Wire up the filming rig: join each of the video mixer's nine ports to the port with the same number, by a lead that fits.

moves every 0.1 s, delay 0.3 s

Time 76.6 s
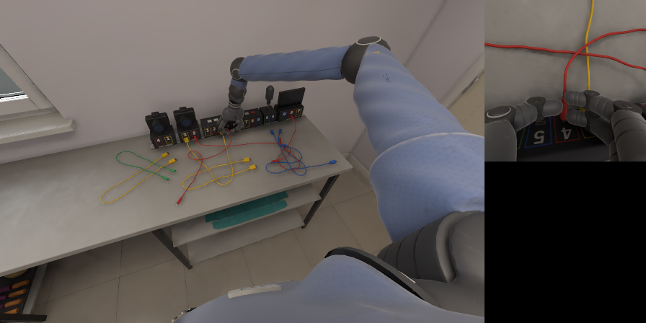C549 R480669451479598505406481473003t500485659i515508661m485512660e585554389 E481549

R498497504t500513492i500488493m500489494
R499497503
R499497501t500514491
R500498500
R500498499t500515490i500487492m500488493
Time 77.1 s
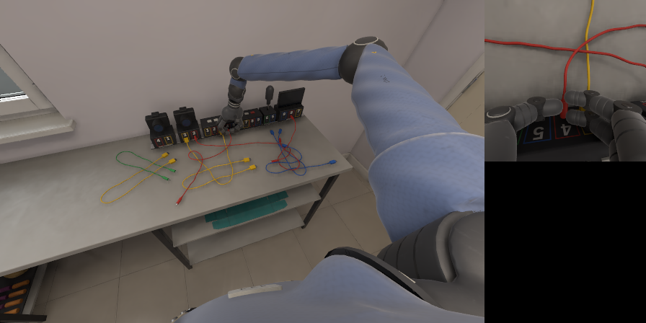C549 R480669453479598505406481473003t500485659i515508661m485512660e584554390 E481549

hold
hold
Rt500517489i500486491m500487492
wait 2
Rt500518488i500484491m500485492
hold
R499497500
R499497502t500519487i500483490m500484491
R498498504
R498497507t500521486i500482489m500483490
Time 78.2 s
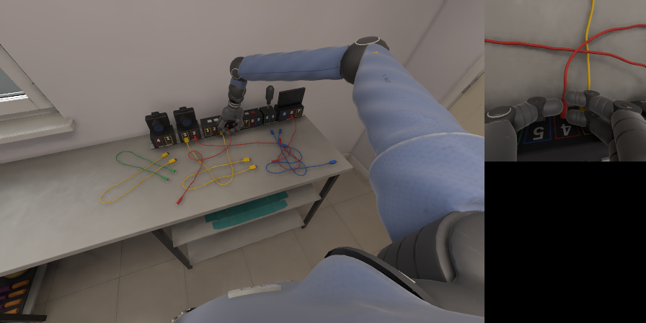C549 R480669452478598505406481473002t500485660i515508661m485512661e585554389 E481549

R497497509
hold
R498496508t500522484i500481487m500482489
R498496506
R499497504
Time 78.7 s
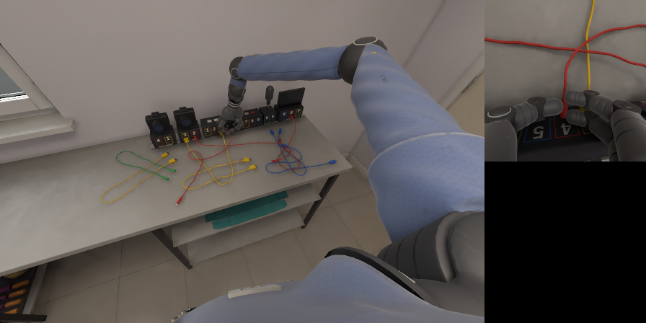C549 R480669453479598505406481472002t500485660i515508662m485512661e584554390 E481549

R499497502t500523483i500480487m500481488
R500498500
hold
hold
R499497500
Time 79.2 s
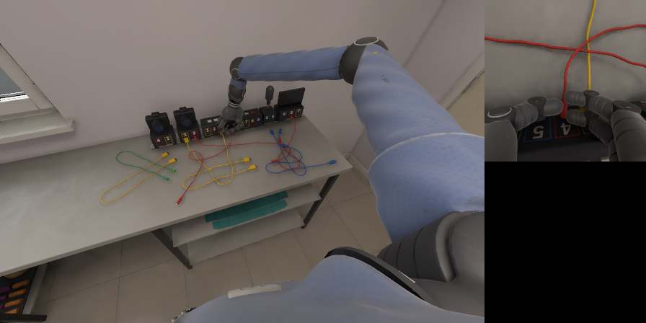C549 R480669453478597506406481472002t500485660i515508662m485512661e585554389 E481549

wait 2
R499497501
hold
R499497502
R499497504
R498497506
R497497508
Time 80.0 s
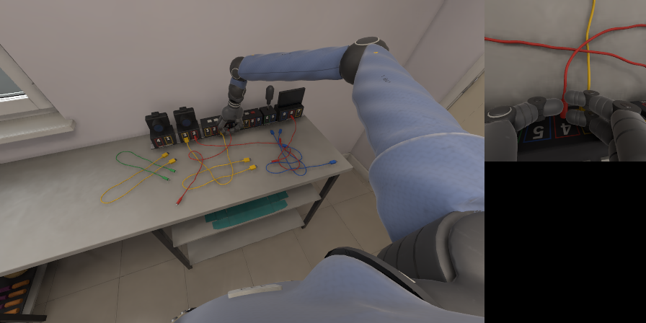C549 R480669452478598505406481472002t500485660i515508662m485512661e585554389 E481549

R496496510
R497496511
R497495510
R497497510
hold
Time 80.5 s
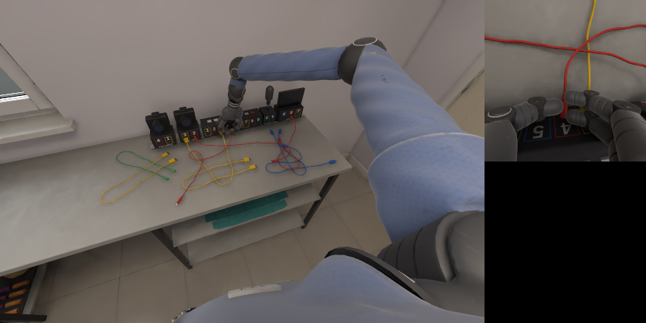C549 R480669454479598505406481471002t500485660i515508662m485512661e584554391 E481549

hold
R497495509
R497495507
R498496505
R499496502
R500497500
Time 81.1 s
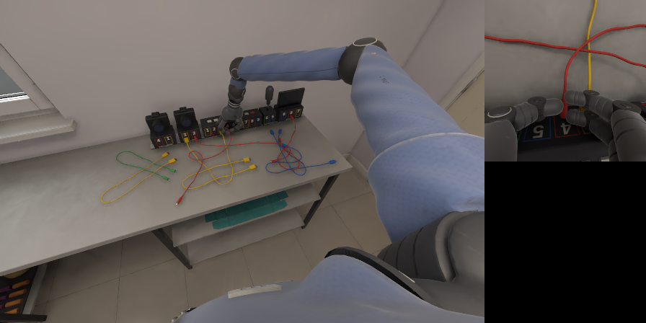C549 R480669454478597506406481471002t500485660i515508662m485512661e584554390 E481549

hold
R499497500
R499497500
hold
hold
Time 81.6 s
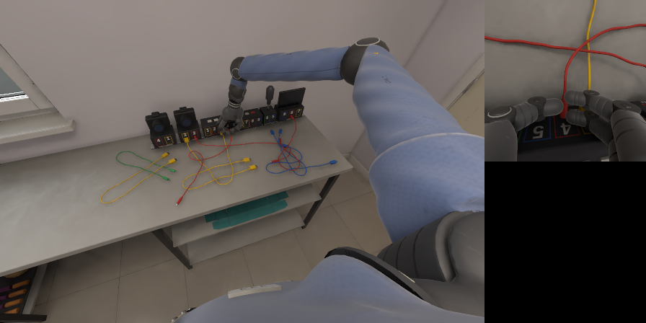C549 R480669452478597506406481472002t500485660i515508662m485512661e585554389 E481549

Rt500517488i500486491m500486492
R500497499t500506495i500499496m500497497
Rt500497498i500508498m500504499
Rt500496499i500510499m500505499
Rt500495500i500510500m500505500
Rt500497500i500505500m500505500
Rt500499500i500501500m500505500
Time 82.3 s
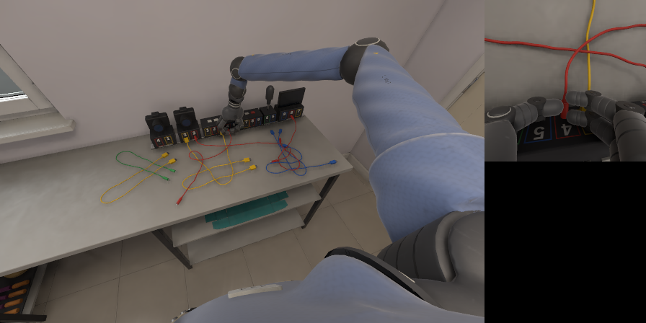C549 R480669452479598505406481473007t500484658i515513660m485514660e585554389 E481549

Ri500499500
Rm500504501
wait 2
R498497499m500503502
R499495496499500498500e492496503
R500494492499499496500m500503502e490494503
R501495489498498495500e488494503
R504497488498499495500m500499500
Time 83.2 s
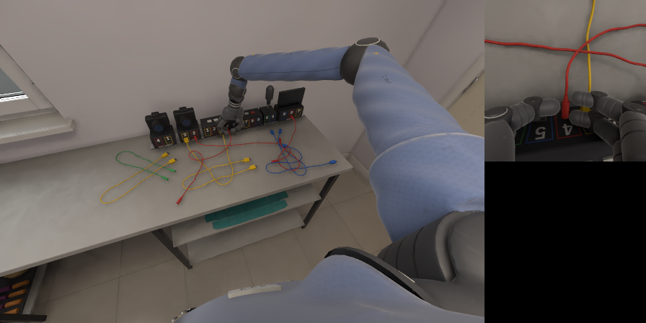C549 R481669452479598505406481473014t500481659i515517660m485517660e585553389 E481549

R504498488499499495500m500498499
R504500488499498495500m500497499
R502498492499499496500m500498499
R500498496
hold
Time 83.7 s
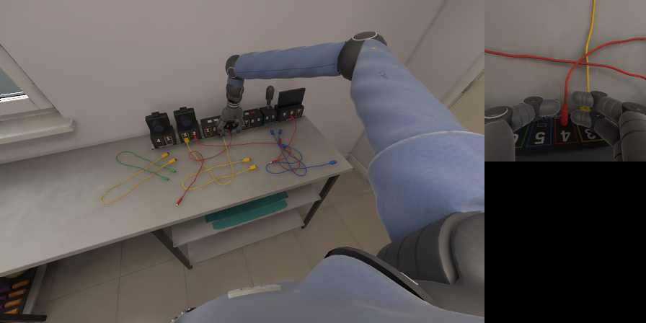C549 R483668447487599502405488471014t500481659i515517660m485518661e582551390 E481549

hold
R499503499t500504500i500496500m500496500
R498507498t500505500i500495500m500495500
R499505498i500495500m500495500
R499501499t500504500i500495500m500495500
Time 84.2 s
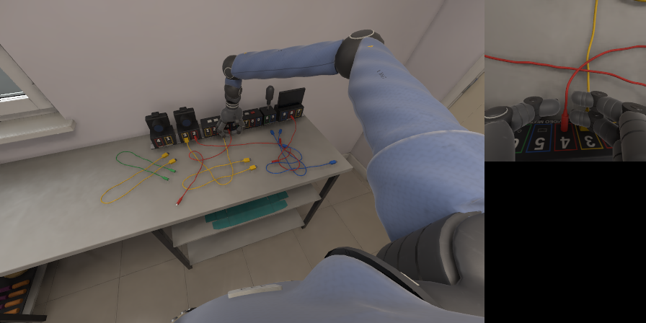C549 R483668445490599501405490471014t500481659i515517660m485517660e580551390 E481549

Rt500504500i500495500m500495500
Rt500504500i500495500m500501500
R500498500t500504500i500495500
R499498501t500505500i500495500
R498498502t500505499i500494499
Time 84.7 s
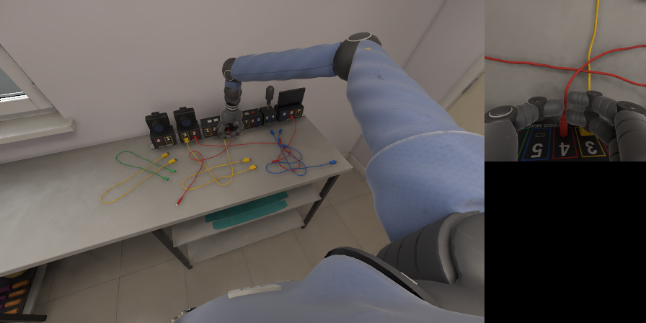C549 R483670445490599501405490471000t500488659i515510660m485511660e580552390 E481549

R498499502t500501499i500498499m500499500
R498499503500500500500t500504497i500496497m500497499
R497499503m500496499
hold
R497498503
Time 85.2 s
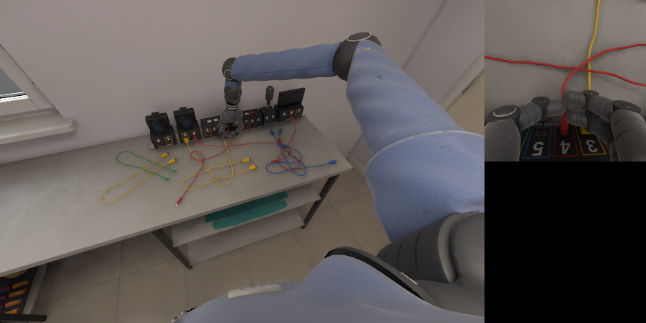C549 R482670446489599501405490470000t500490660i515507661m485513660e579552391 E481549

R496498504
R496498505
hold
Ri500496498
R498499504t500505497
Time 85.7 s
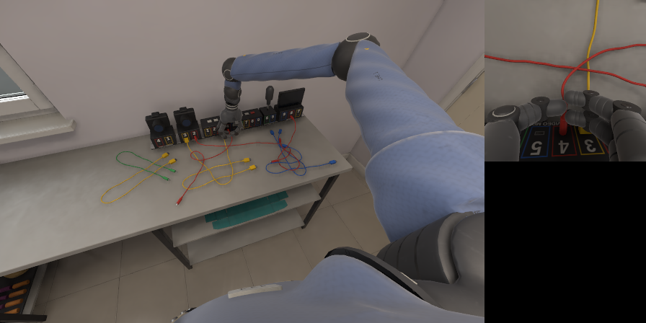C549 R482670447489599501405490470000t500490659i515507661m485510659e578552391 E481549

R499499502i500495497m500498499
R499499501
R500499500t500506496i500494497m500497499
hold
Rt500507496m500496499
Rt500507495i500493496
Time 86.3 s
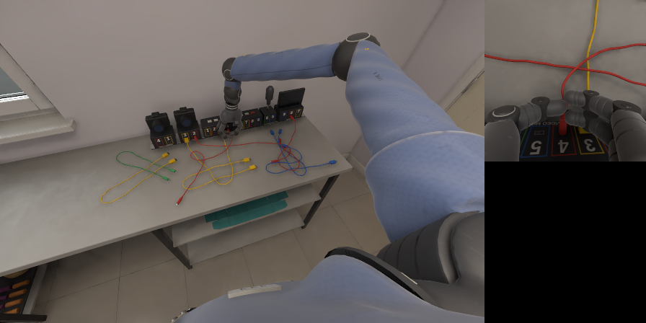C549 R482670446489599501405490470000t500490659i515507661m485510659e579552391 E481549

Rt500508495m500495498
Ri500492496
hold
Rt500504496i500496497m500498499
Rt500496498i500504498m500503500
Rt500491499i500509499m500506501
Rt500491500i500511500m500507501
Rt500493501m500507502
Rt500498501i500503501m500507503
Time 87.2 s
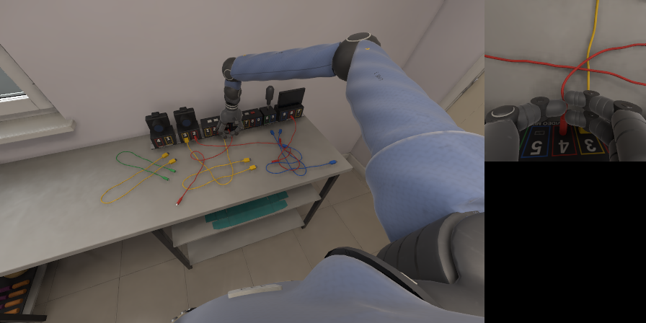C549 R482670446489599501405490470001t500487658i515510659m485512658e579552390 E481549

Rm500507503
hold
Rm500506503
Rm500506503
hold
Rm500506504
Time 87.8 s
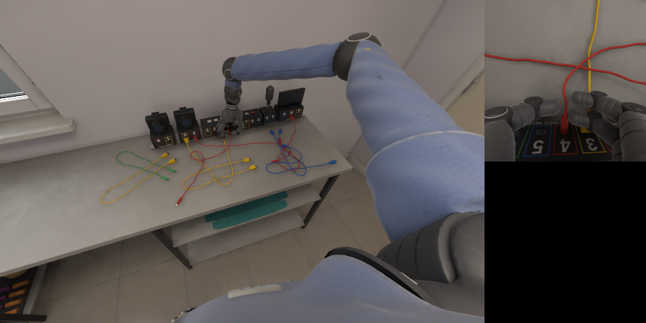C549 R482670446489599501405490471013t500482659i515517660m485516659e579552390 E481549

Rt500496500i500504500m500511504
Rt500493500i500507500m500515504
Rm500516503
Rm500515503
Rm500513503
Rm500512504
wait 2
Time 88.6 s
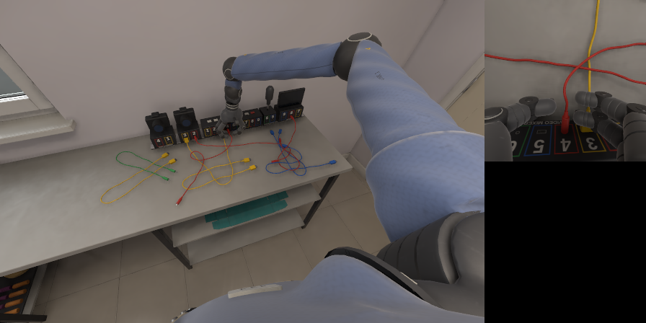C549 R482670447489599501405490471027t500475659i515524660m485524659e580552390 E481549

Rm500510505
hold
R497500499
R497495497m500510506
R498489494m500509506
R502481484
R509476475
R525479478501501500500m500494498
R539485488501503500500m500491496
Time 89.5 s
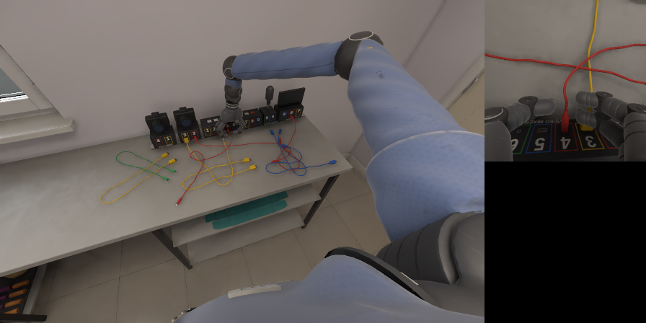C549 R482667445489599501405490471031t500474659i515524660m485531664e582550389 E481549

R547493503501505501500e539497488
R550497514501505501500e536498488
R551499519501505500500m500498499e533500487
R550501518501504500500e531503487
R551500518502505500500e530504486
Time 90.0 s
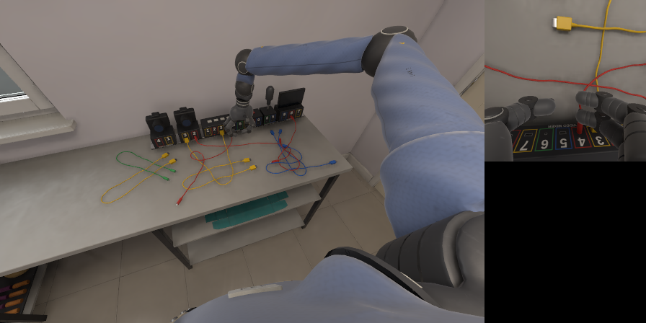C549 R500662440488599504404490475028t500474659i515524660m485525661e602548384 E481549

R551494519503505500500
R551497518502505500500
R550499518502505500500
R547506518502505500500e520505489
R544512517502504500500e518506490
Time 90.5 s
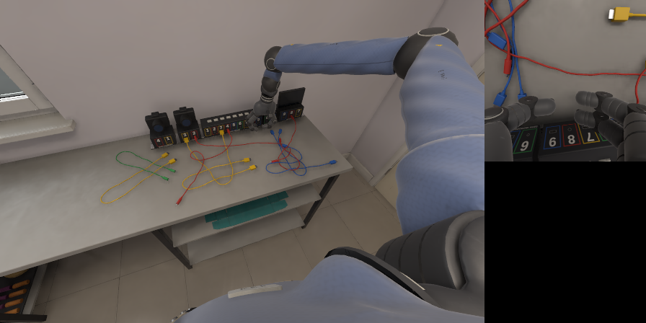C549 R528660451488599508402490484027t500475659i515524660m485524660e620546376 E481549

R536516513502504500500e513508493
R528518509502503499500
R515509505
R505503500
hold
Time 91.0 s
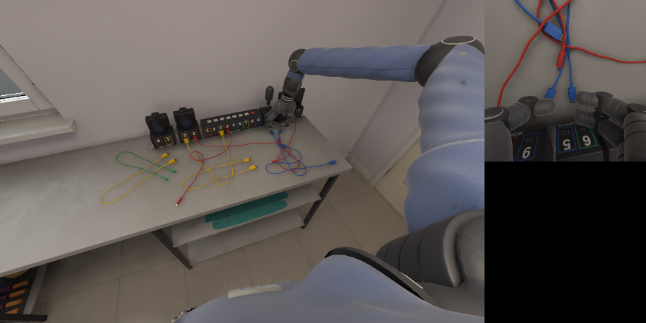C549 R551667460488599512401489491027t500475659i515524660m485524660e628551370 E481549

hold
hold
hold
R499498499
hold
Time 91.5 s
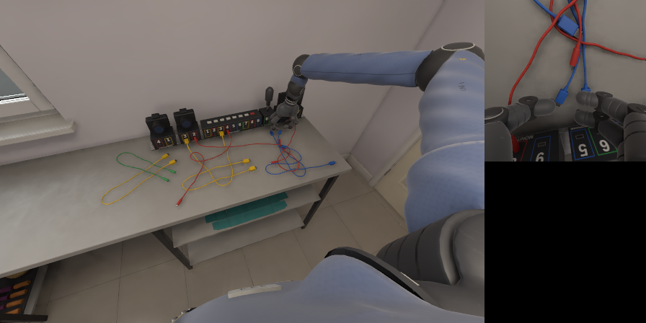C549 R553670461489599513401490492027t500475659i515524660m485524660e629552370 E481549

hold
R499498499
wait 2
R500512498501501499500
R501525498501502497500
R501527498
R499517499
R499507498
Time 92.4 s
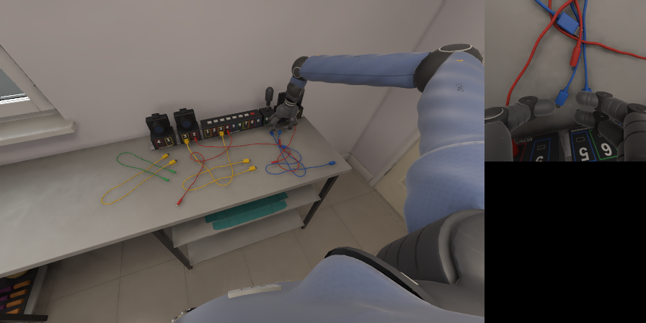C549 R554677462492599513400493493027t500475659i515524660m485524660e627554371 E481549

R499500498
hold
hold
hold
hold
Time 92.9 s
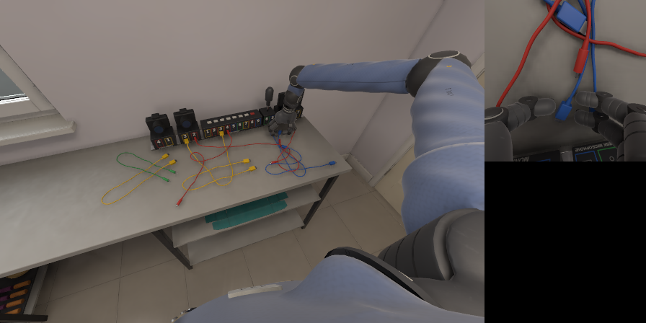C549 R554680461492599513400493493027t500475659i515524660m485524660e626557372 E481549

Rt500501500i500499500m500498500
Rt500504500i500495500m500495500
Rm500495500
Rt500504500i500495500m500495500
Rt500503500i500495500m500495500
Rt500503500i500495500m500495500
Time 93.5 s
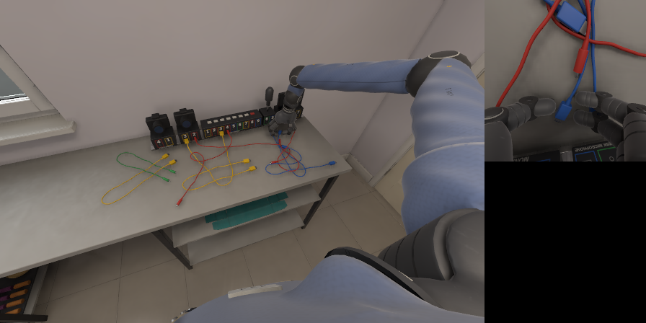C549 R554680461492599513400493493022t500477659i515521660m485521660e626557372 E481549

Rt500503500i500495500m500495500
Rt500504500i500495500m500495500
Rt500499500i500495500m500499500
Ri500495500
Ri500494500
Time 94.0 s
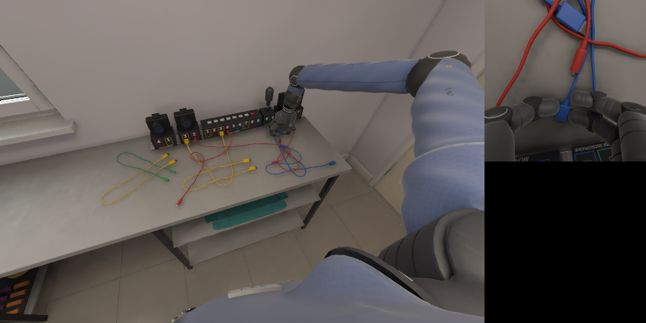C549 R554680461492599513400493493012t500481659i515515660m485515661e626557372 E481549

hold
Ri500495500
Ri500494499
hold
Ri500494499
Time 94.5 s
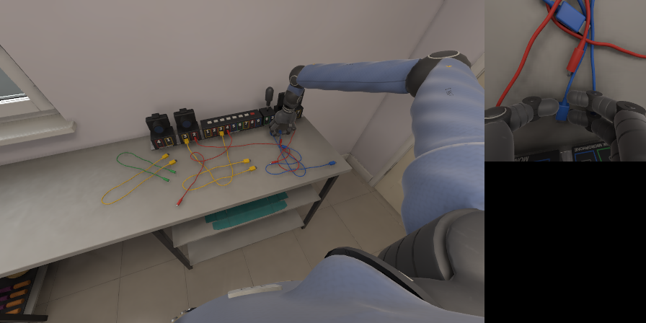C549 R554680461492599513400493493011t500479659i515510660m485514661e626557372 E481549

Rt500503499i500499499m500499499
Rt500506497i500497498m500497498
Rt500509496i500495497m500494497
Rt500509496i500494497m500493497
hold
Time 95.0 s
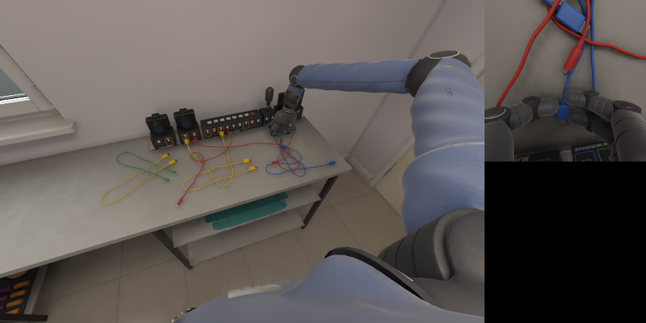C549 R554680461492599513400493493010t500479659i515508660m485514660e626557372 E481549

R500497499
R500494499t500508496i500493497
R499491499
R499489499
R499491498
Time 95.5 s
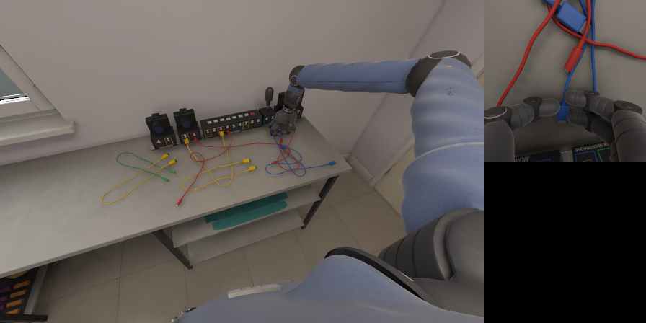C549 R554680461492599513400493493008t500481659i515508660m485514660e627556372 E481549

hold
hold
hold
R500495499e499505501
R499490499
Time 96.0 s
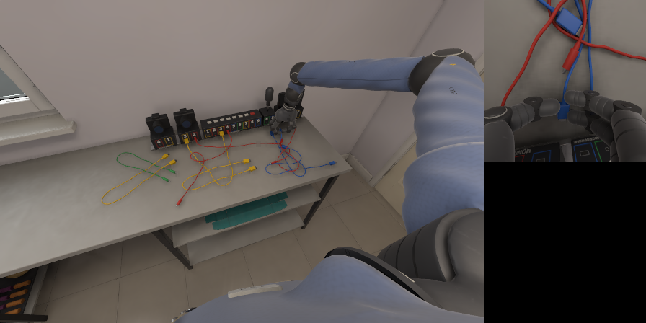C549 R554677461492599514400493493007t500481659i515507661m485514660e627555371 E481549

R495481497
R489471496500499501500
R479466491501497501500
R469467487501495501500
R459478484500494502500e489492507
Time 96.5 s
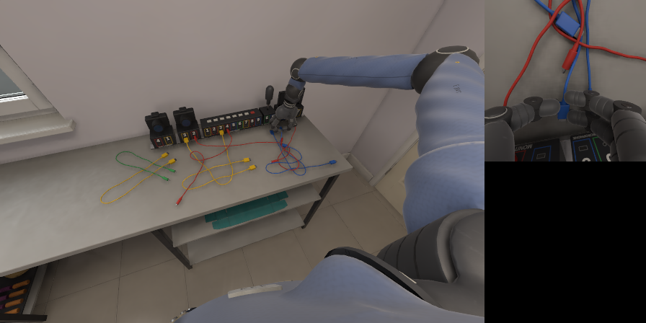C549 R552670461492599514401492493007t500481659i515507661m485514660e628552370 E481549

R452491482500495502500
R449499480500495502500
R449500480501494502500
R450500480501494502500
R450499480500495502500
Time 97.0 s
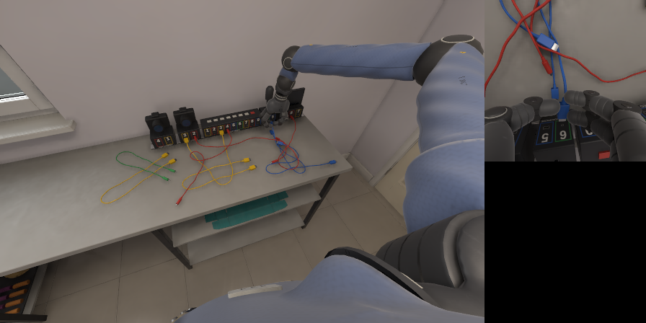C549 R530660452487598514402489483007t500481659i515507661m485514660e623549374 E481549

R449499480500495502500e475501513
R450500482501494503500e476501513
R455504491501495503500e475505513
R462508502500496502500
R475513513500497501500
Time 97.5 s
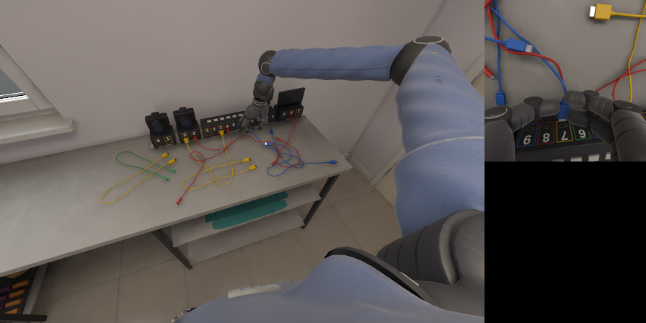C549 R506660443483598514404487474007t500481659i515507661m485514660e610550380 E481549

R485511521
R493509516
R496505509
R497501503
hold
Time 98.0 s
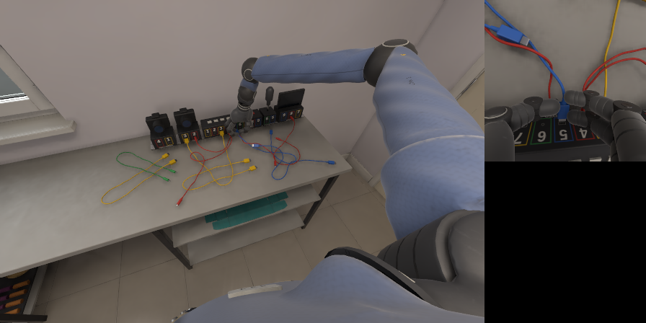C549 R491667448480597513406485469007t500481659i515507661m485514660e599555385 E481549

hold
hold
hold
R500500500500499501500
R499501501501498502500
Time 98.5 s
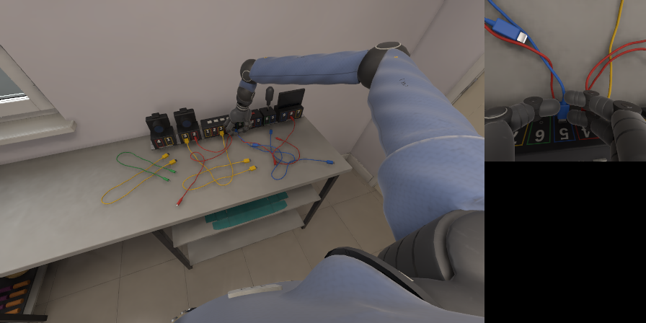C549 R491668450480597513406485469007t500481659i515507661m485514660e598556385 E481549

R499501502501498502500
R498501502500498502500
R498502502
R497502502
R498501502
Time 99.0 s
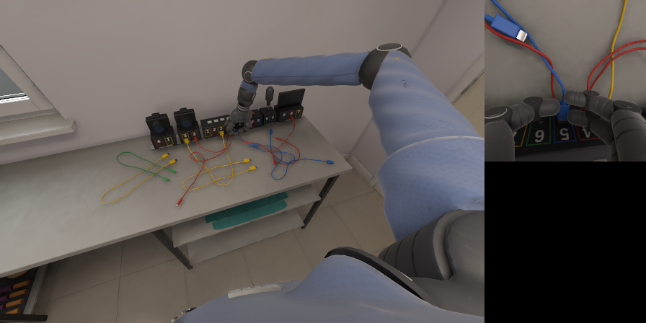C549 R490669451477596513407483466007t500481659i515507661m485514660e599557385 E481549

R499500501501500500500
R499499502
hold
R498498502500500500500
hold
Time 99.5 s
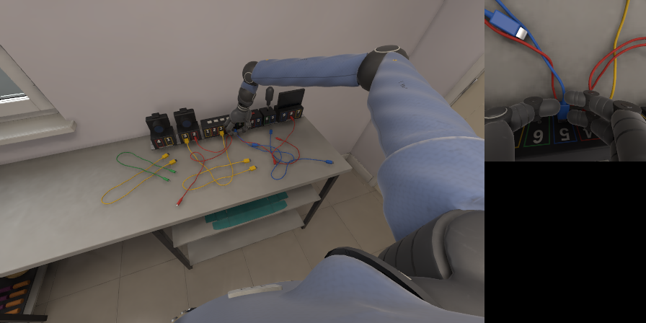C549 R490671453476596513408482466007t500481659i515507661m485514660e598558385 E481549

hold
hold
hold
hold
hold
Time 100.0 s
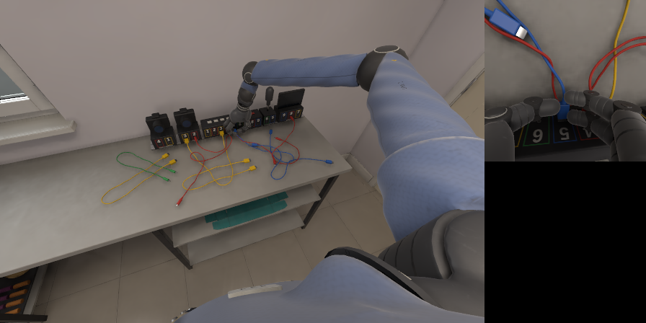C549 R489671453476596513408482465007t500481659i515507661m485514660e598558385 E481549

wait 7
R499498501t500514492i500489493m500489494
Rt500521487i500483489m500483490
Rt500522486i500482488m500481489
R499498502t500523486
Rt500523485i500481488
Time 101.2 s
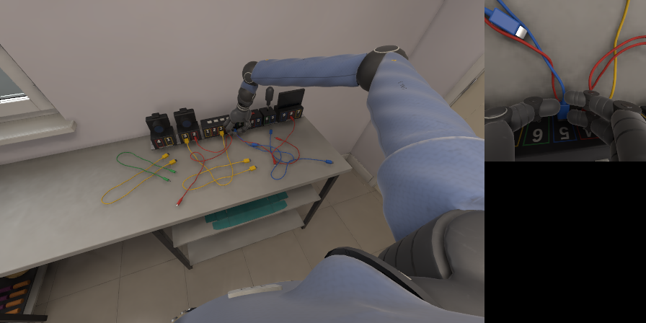C549 R489671453476596513408482466007t500481659i515507661m485514660e598558385 E481549

R498498504
R498498506m500480489
R497498507
R497498508
hold
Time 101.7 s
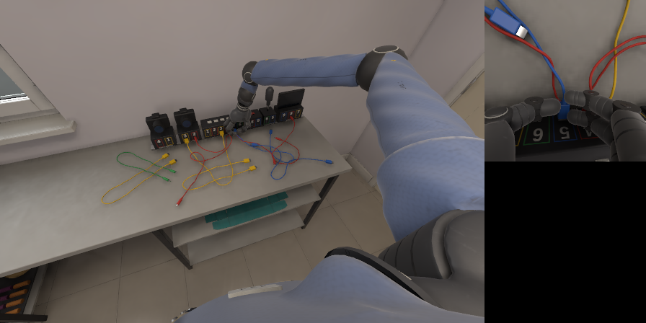C549 R489670454476596513408482465006t500482659i515507661m485514660e597558386 E481549

hold
R499498503
R499498501
R500499500
R500499499
hold
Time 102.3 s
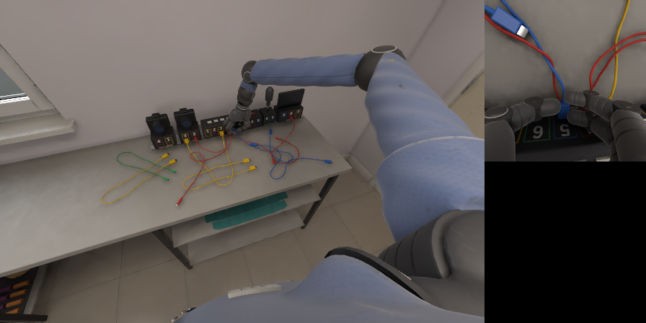C549 R489670455476596513408482466006t500482659i515507661m485514661e597558386 E481549

R500499499
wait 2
Rt500521486i500483488m500482489
Rt500512493i500495494m500492494
Rt500500498i500508497m500503498
Rt500496500i500513499m500507499
Rt500495501i500514500m500507500
Rt500495501i500509501
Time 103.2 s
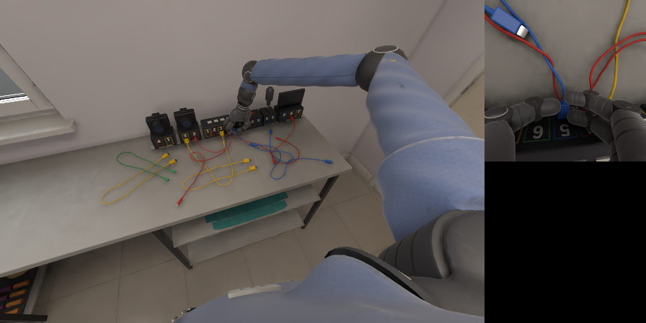C549 R489670455476596513408482466007t500482659i515508661m485514661e597558385 E481549

Ri500503500m500502500
Rt500500499
Ri500499500
hold
hold
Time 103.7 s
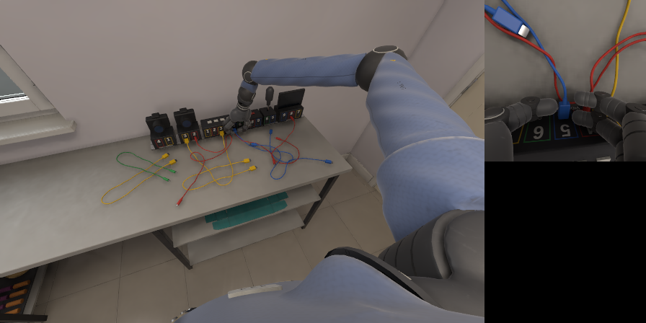C549 R489670454476596513408482466021t500478658i515521660m485521660e597558385 E481549

R499498499
R499496498
R500491497
R502485492
R504480485
R512478479500502499500
R523479477500505498500e524488491
R533486487499509497500
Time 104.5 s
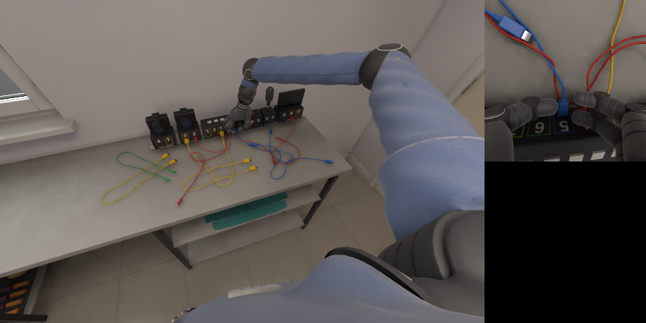C549 R491664450476596514408482466021t500478658i515521660m485521660e601556384 E481549

R540493503498512496500
R544498515498513496500
R544499518499513496500
R545499518499513495500e510497496
R545499518498513495500e507495497
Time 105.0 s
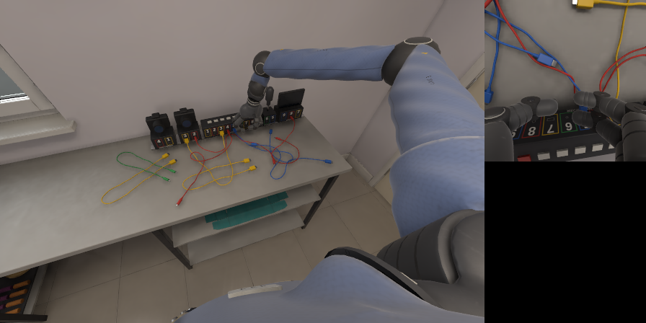C549 R508660449483597516403486482021t500478658i515521660m485521660e612552380 E481549

R542504517498513496500
R540513515498513495500
R534517514499512496500
R525519510499510497500
R517514506500507497500
